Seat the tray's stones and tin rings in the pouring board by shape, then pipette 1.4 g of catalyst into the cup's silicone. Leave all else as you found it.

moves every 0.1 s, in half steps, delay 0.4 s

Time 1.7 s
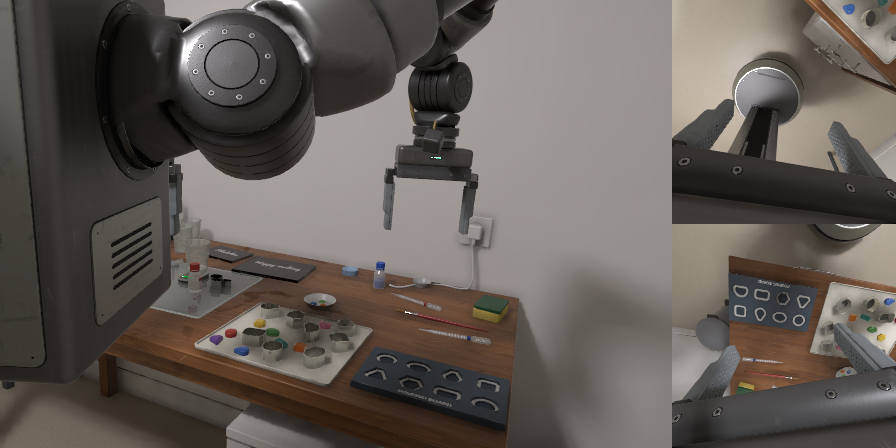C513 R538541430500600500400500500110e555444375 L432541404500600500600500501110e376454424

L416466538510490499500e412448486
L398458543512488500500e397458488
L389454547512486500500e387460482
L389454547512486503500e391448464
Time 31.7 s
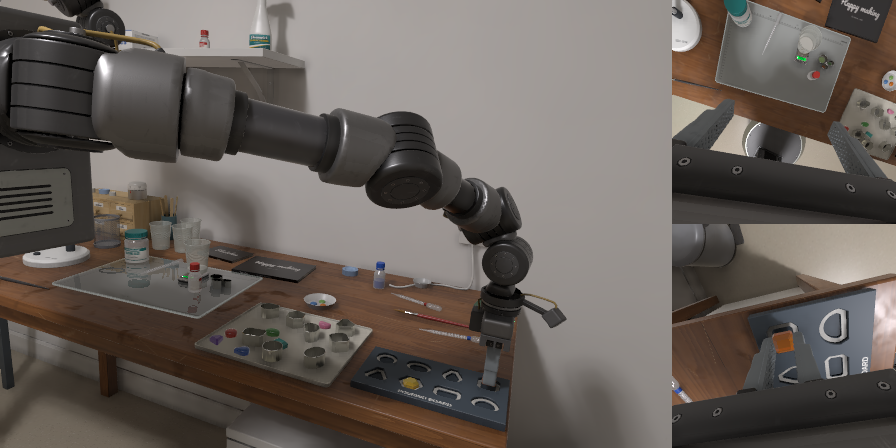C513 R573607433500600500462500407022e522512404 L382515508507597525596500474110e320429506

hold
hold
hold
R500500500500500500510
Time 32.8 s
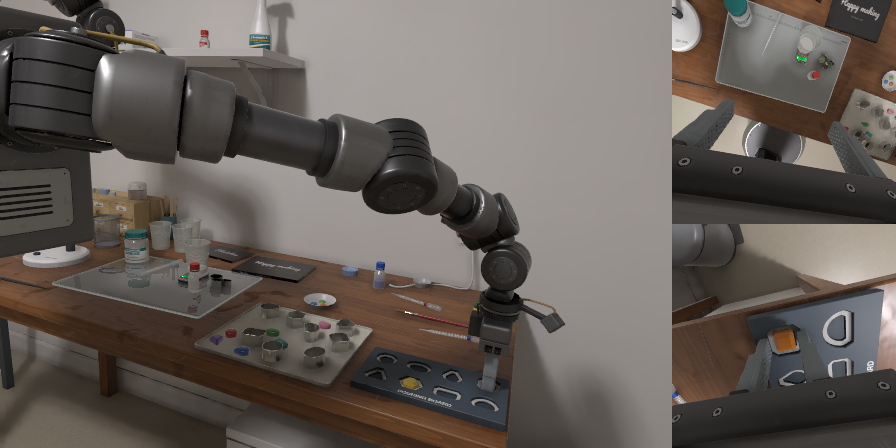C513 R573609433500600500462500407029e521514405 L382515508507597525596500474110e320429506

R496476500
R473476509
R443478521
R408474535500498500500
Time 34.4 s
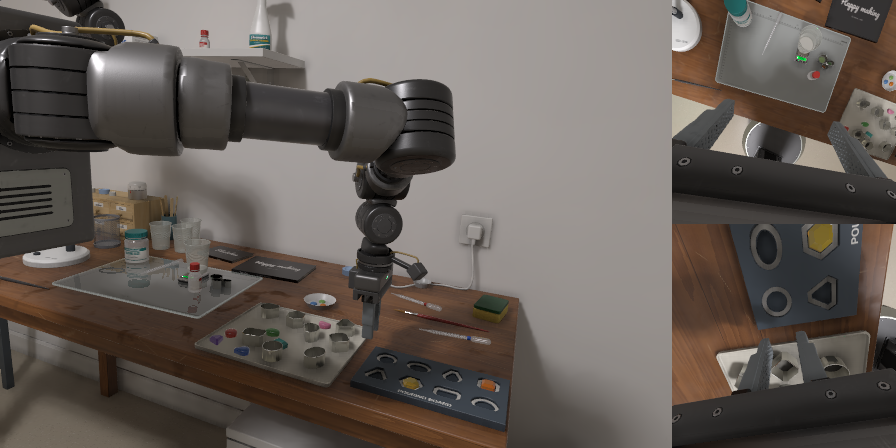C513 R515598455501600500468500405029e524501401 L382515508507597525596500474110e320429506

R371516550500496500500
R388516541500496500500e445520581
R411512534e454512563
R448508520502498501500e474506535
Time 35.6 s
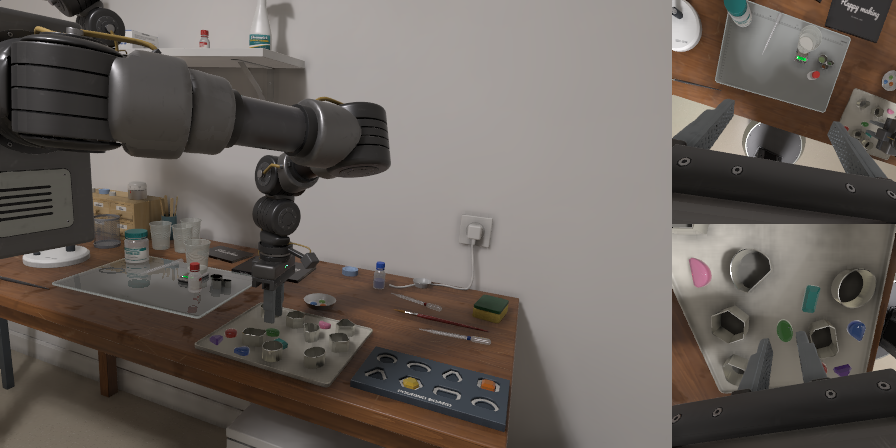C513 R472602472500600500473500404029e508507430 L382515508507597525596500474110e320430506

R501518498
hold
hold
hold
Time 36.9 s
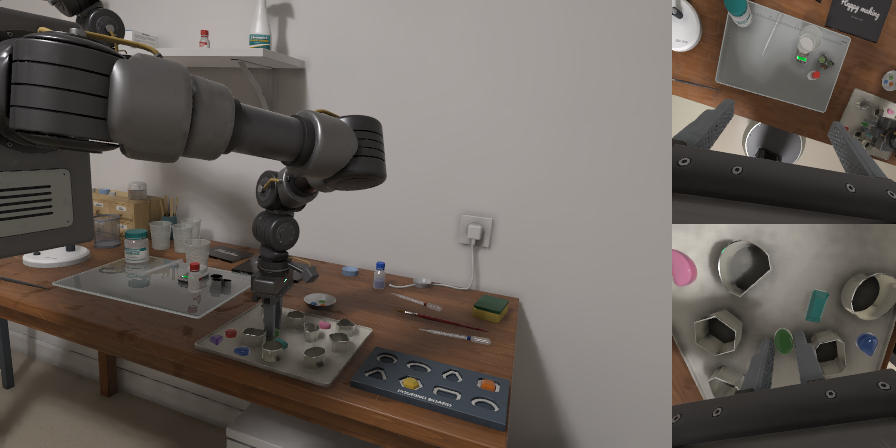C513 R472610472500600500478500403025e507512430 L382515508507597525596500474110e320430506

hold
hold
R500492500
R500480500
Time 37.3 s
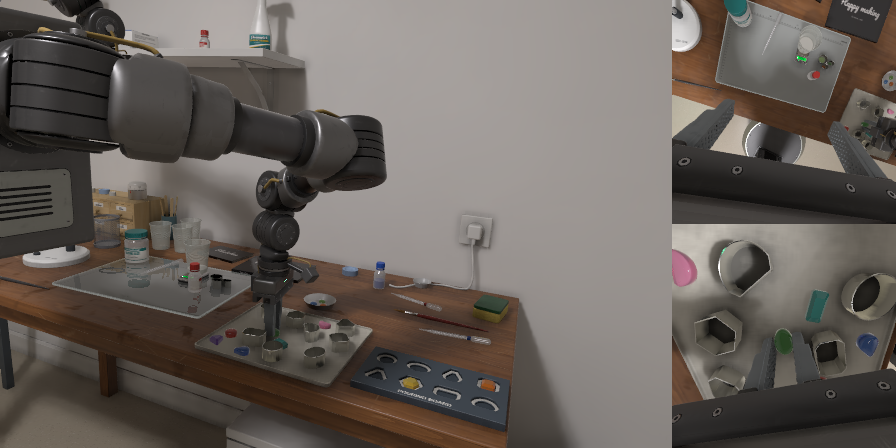C513 R472610472500600500477500403020e507512430 L382515508507597525596500474110e320430506

R500466500
R498456499
R513456494
R540464485500502500500
R573476472498504499500
R603478462500506500500e548472433
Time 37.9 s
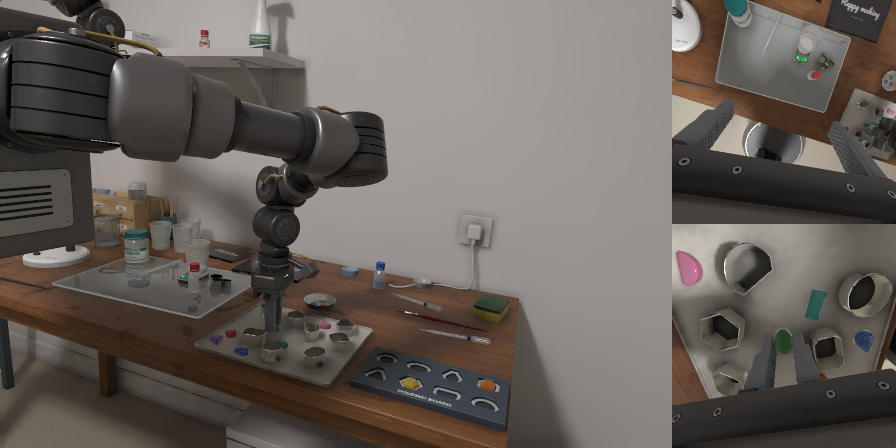C513 R472606472500600500478500403020e508509430 L382515508507597525596500474110e320430506

R620480457500508500500
R627484454500508500500
R626490451500508500500
R625496453500508500500
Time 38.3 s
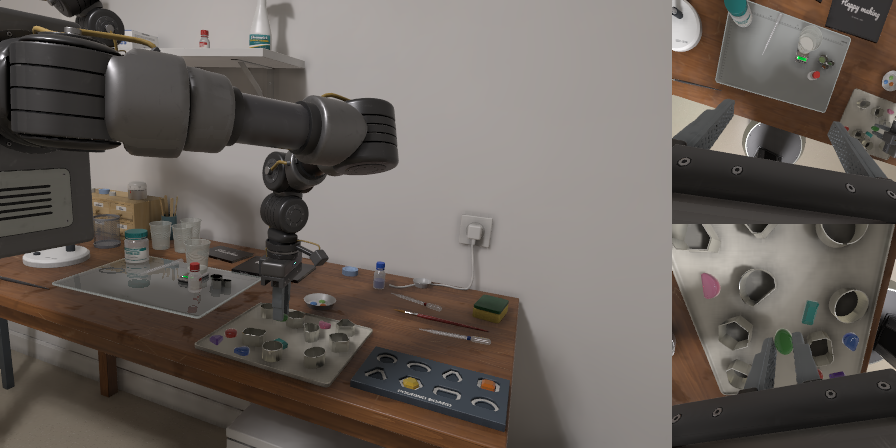C513 R479600469500600500476500403020e512505425 L382515508507597525596500474110e320430506

R627500454500510500500e527492432
R624504454500510500500e519490442
R627510454500510500500
R625516453500508500500
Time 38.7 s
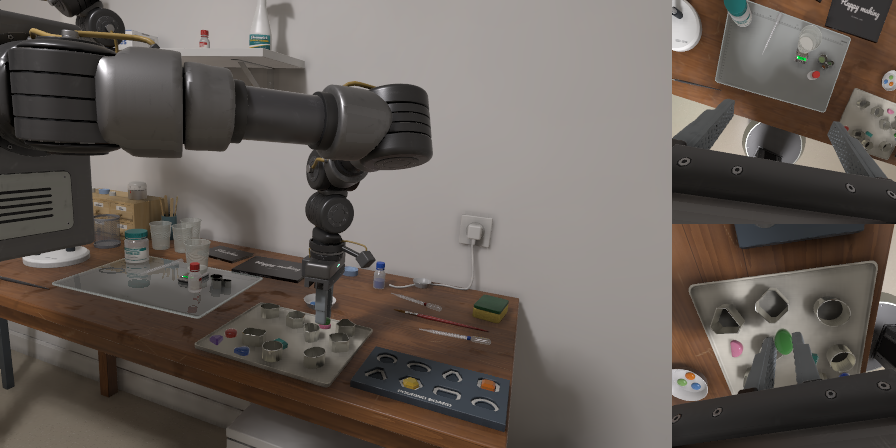C513 R501597461500600500472500404020e521501409 L382515508507597525596500473110e320430505

R613522457500506500500
R592528465499504497500
R563526478499504497500
R531514491
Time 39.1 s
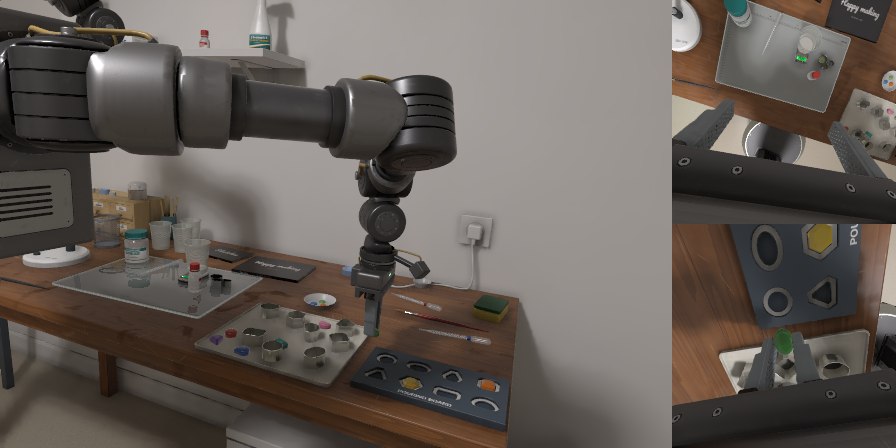C513 R528598451499600500465500406020e526501396 L382515508507597525596500474110e320429506

R509504496
hold
hold
R498512499500502500500
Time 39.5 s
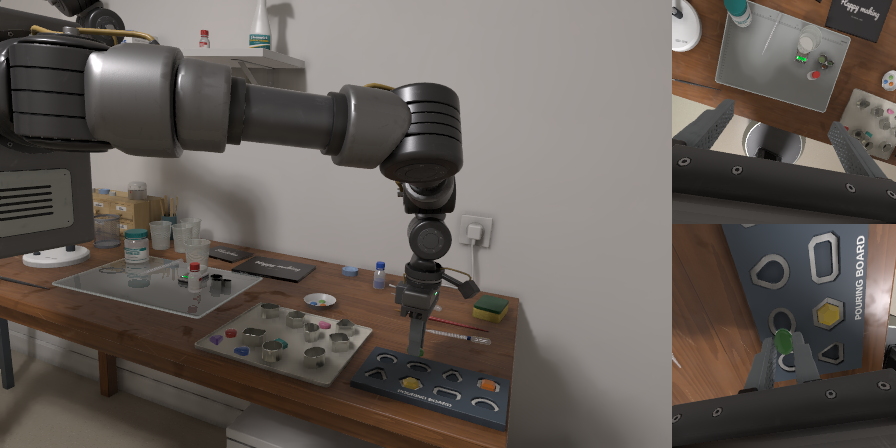C513 R544602445500600500463500407020e526503394 L382515508507597525596500474110e320430506

R500524500500504500500
R500530500500504500500
R499524502
R498516499
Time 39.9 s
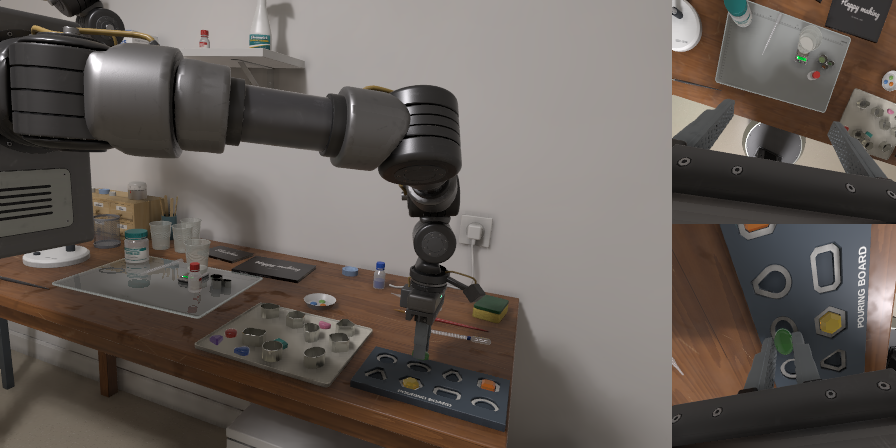C513 R545603444500600500462500407020e526504394 L382515508507597525596500474110e320429506

R498508499
R500504500
hold
hold
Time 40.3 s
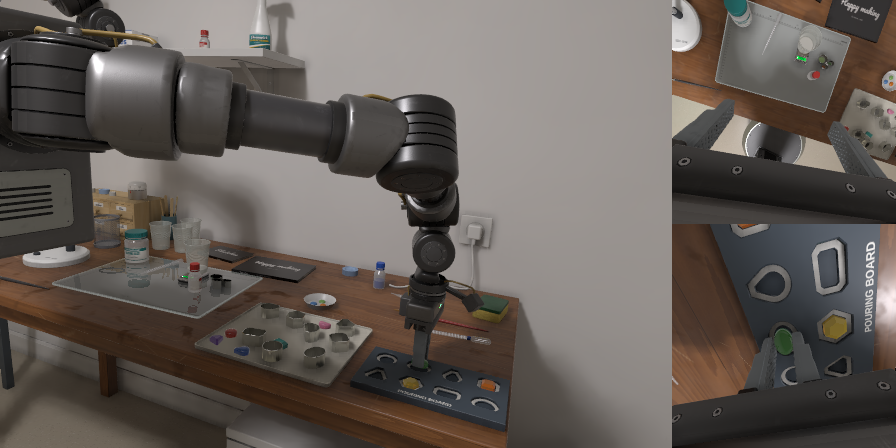C513 R545608444500600500460500408020e525507395 L382515508507597525596500474110e320429506

hold
R500500500500500500511
hold
hold
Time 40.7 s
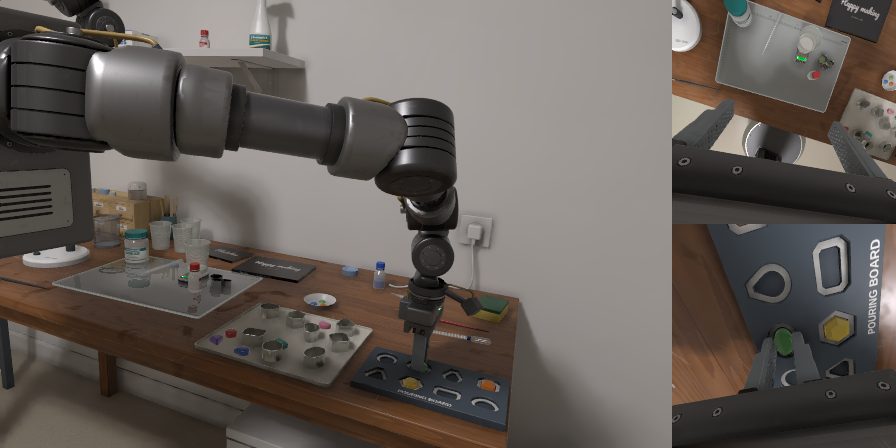C513 R545608444500600500460500408020e525507395 L382515508507597525596500474110e320429506

hold
R498498499
R498492499
R501486498
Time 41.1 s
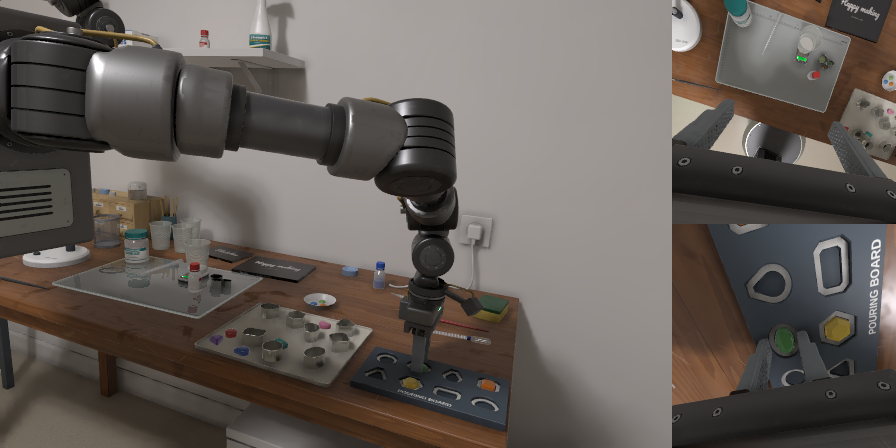C513 R545609444500600500460500408031e525507396 L382515508507597525596500474110e320429506

R500480500
R494476501500498500500
R469474509500492500500
R437474515500482500500e502476497
R398474524500474500500e500474504
R376474530500468500500
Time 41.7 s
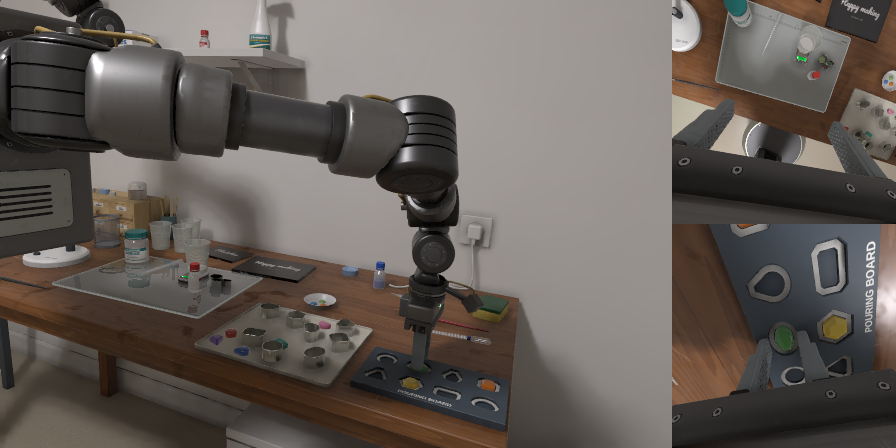C513 R545606444500600500460500408031e525506395 L382515508507597525596500474110e320430506

R364478534500462500500
R361482535499458502500
R361488535499458502500
R361494535499458502500e475498571
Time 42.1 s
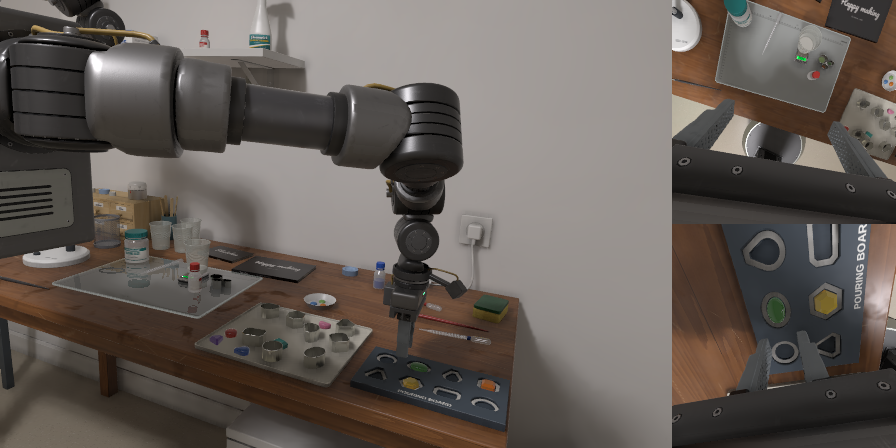C513 R532601447500600500471500404031e526501395 L382515508507597525596500474110e320429506

R361500535500458500500e468502579
R361500535500456500500e459502590
R360504534499456502500e450510593
R361508535499458502500e442512598 Le500500500
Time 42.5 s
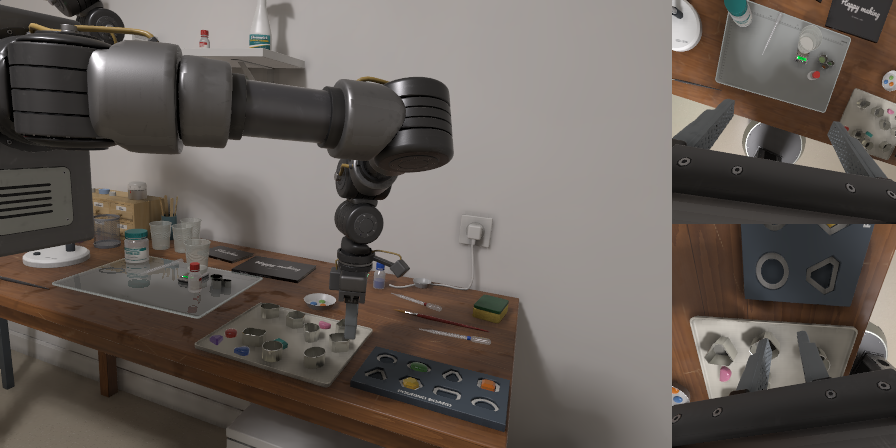C513 R509598453500600500495500400031e524501402 L382515508507597525596500474110e320429506

R361514535499460502500e431518601
R365518532500464500500e423522598
R385514530500470500500e429518581
R409514522502476501500e438516563
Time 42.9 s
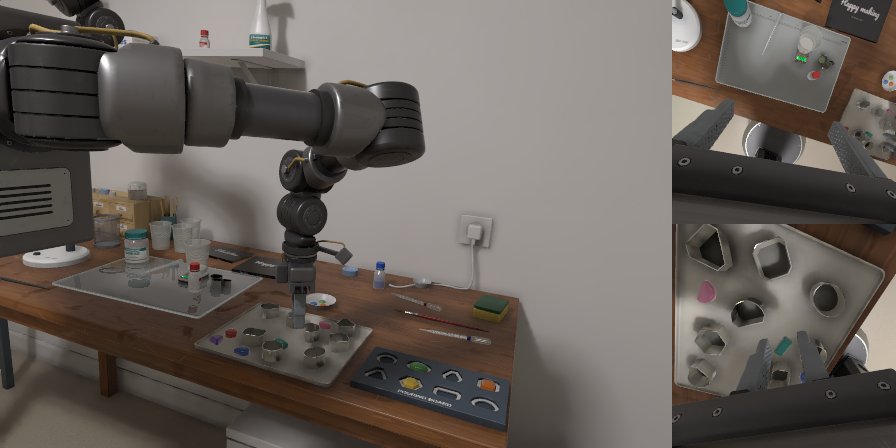C513 R480598461500600500526500403031e514502423 L382514508507597525596500474110e320428506

R450510512502486501500e466510533
R479504504e484504514
Re500500500
hold
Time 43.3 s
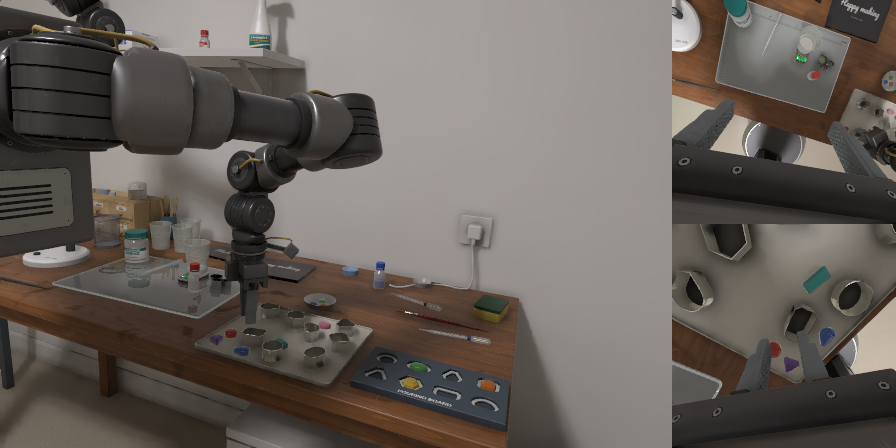C513 R456601467500600500547499412031e500505439 L382515508507597525596500474110e320429506

hold
R498518499
R498536499
R498542499
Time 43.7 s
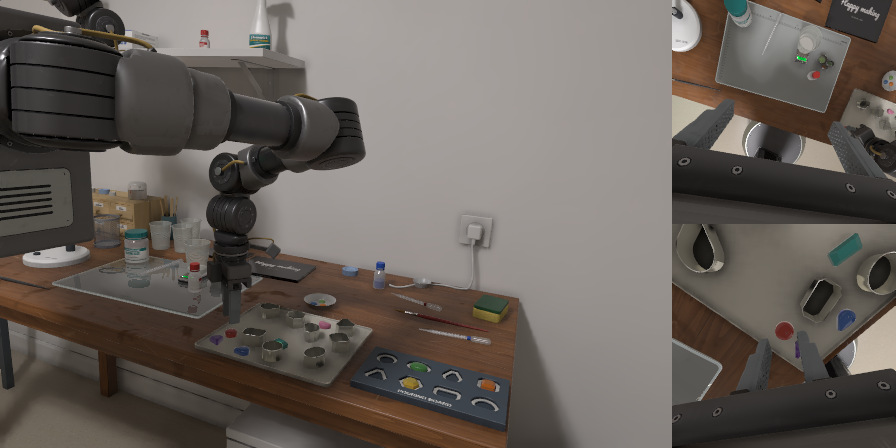C513 R451602468500600500551500414031e498506441 L382515508507597525596500474110e320429506

R500532500
R500520500
hold
hold
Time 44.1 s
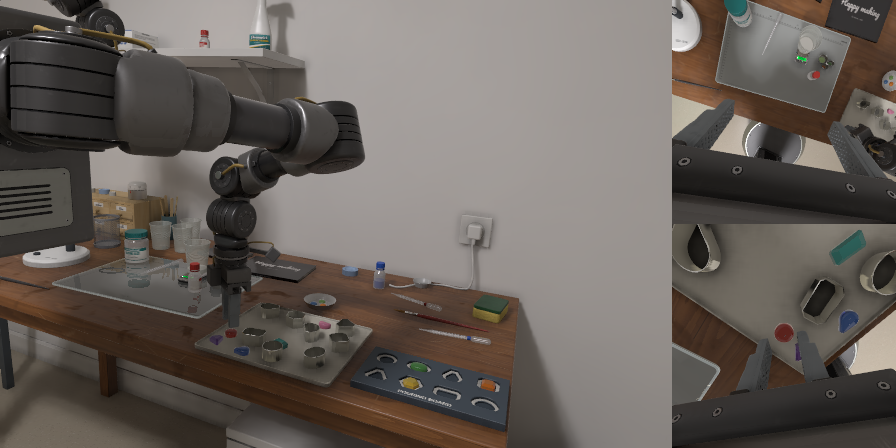C513 R451605468500600500551500414031e498508441 L382515508507597525596500474110e320429506

hold
R501500498500500500497
hold
R500498500500500500497
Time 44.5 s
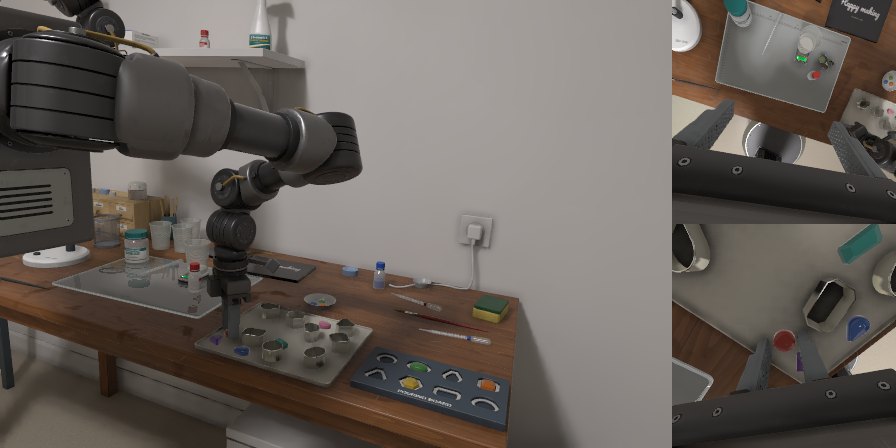C513 R451610468500600500551500414031e497512441 L382515508507597525596500474110e320429506

hold
R500498500500500500497
hold
R500498500
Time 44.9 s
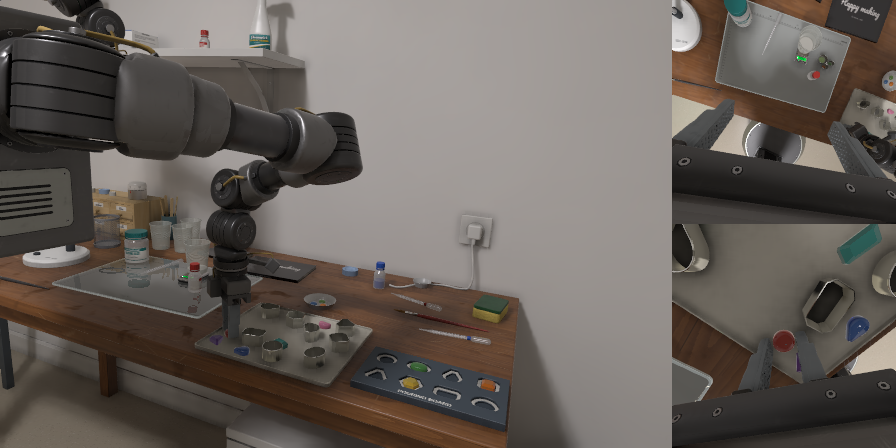C513 R451610468500600500551500414026e498512440 L382515508507597525596500474110e320429506

R500488500
R498474499
R500460500
R506454499
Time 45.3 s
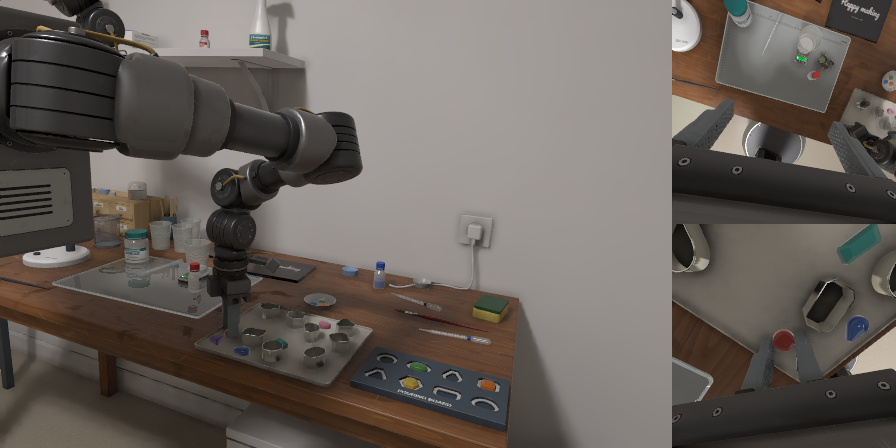C513 R451609468500600500551500414024e498511440 L382515508507597525596500474110e320429506

R532460494
R562470487
R600478479
R622480474
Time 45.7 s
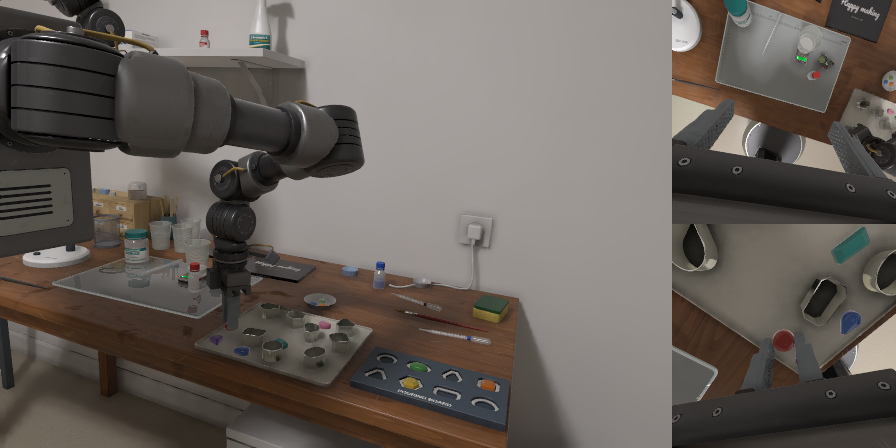C513 R451603468500600500551500414024e499507440 L382515508507597525596500474110e320429506

R634484469e569472411
R636488469
R635492470
R638498470
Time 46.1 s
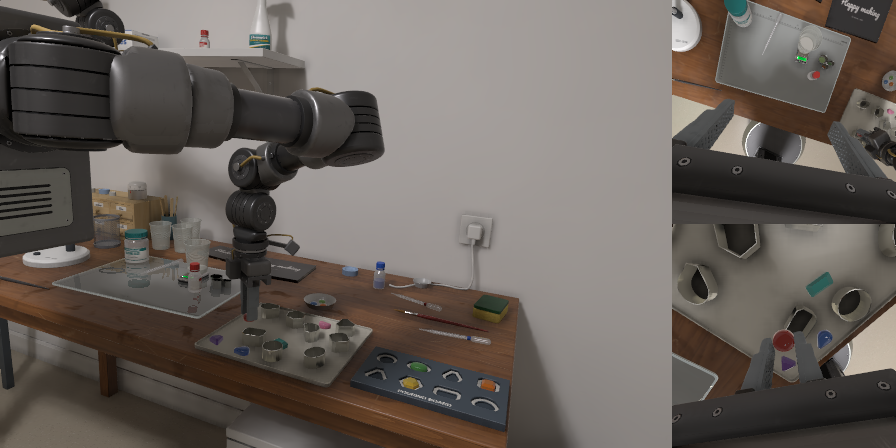C513 R467598464500600500551500414024e509502429 L382515508507597525596500474110e320429506

R637502471
R637506471e529494433
R637512471e522498445
R633518471e516502458
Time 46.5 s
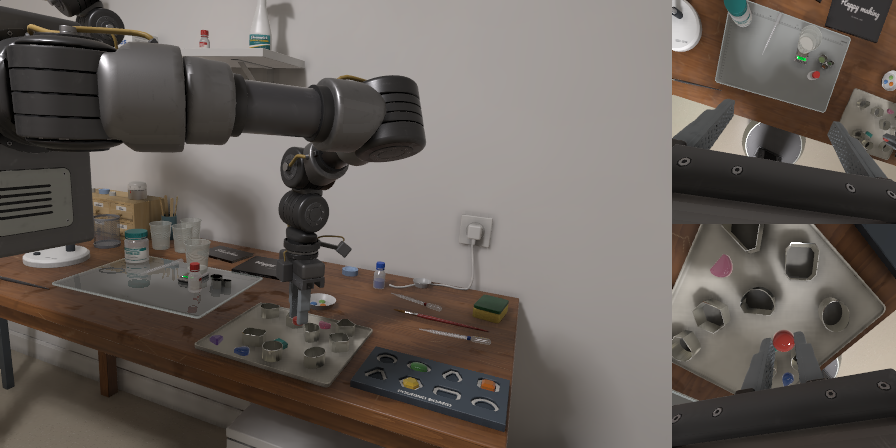C513 R493597458500600500551500414024e520499412 L382515508507597525596500474110e320429506

R613524476
R587528481
R551522489
hold
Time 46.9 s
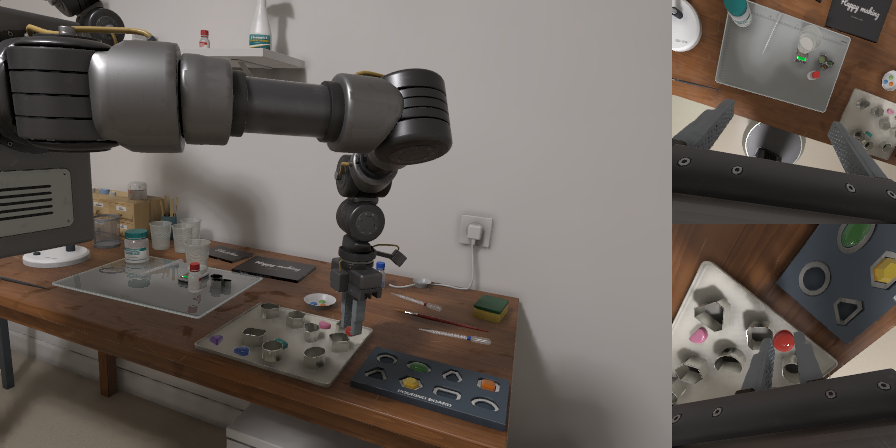C513 R516598454500600500551500414024e524498402 L382515508507597525596500474110e320429506

hold
hold
hold
hold
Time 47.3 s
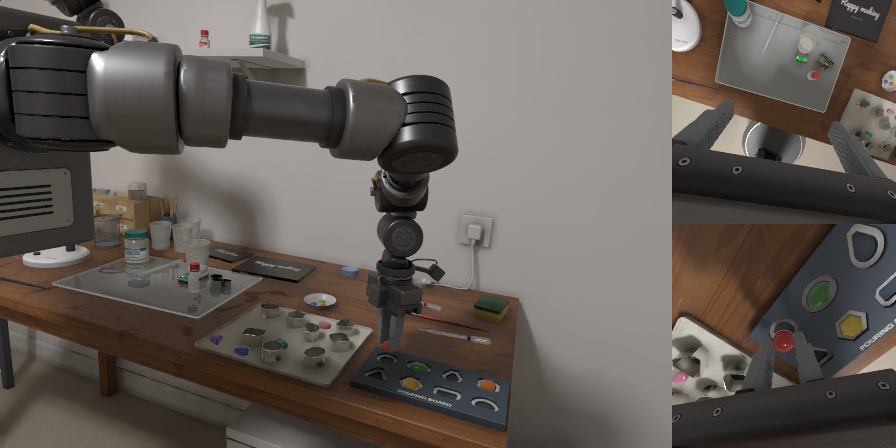C513 R531603450499600500551500414024e525500399 L382515508507597525596500474110e320429506

R498512499
R497524498
R497530498
R498524499
R500516500
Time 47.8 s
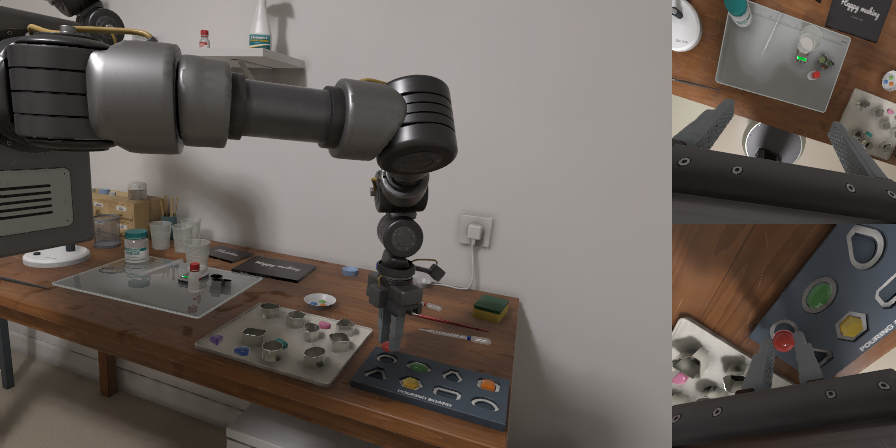C513 R531603450500600500551500414024e525501399 L382515508507597525596500474110e320429506

R500510500
hold
hold
hold
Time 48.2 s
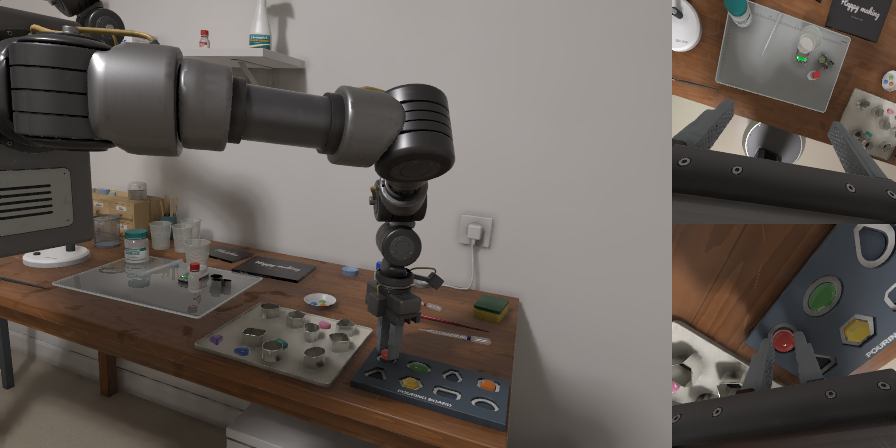C513 R530608450500600500551500414024e524504399 L382515508507597525596500474110e320429506

R499494502
R499492502
R499496502
R498504499
hold
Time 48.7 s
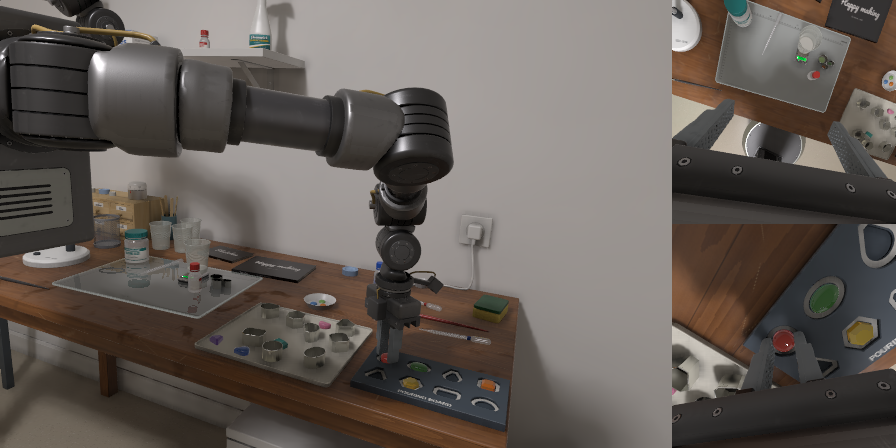C513 R530608450500600500551500414024e524504400 L382515508507597525596500474110e320429506

R500504500
hold
hold
R500500500500500500506
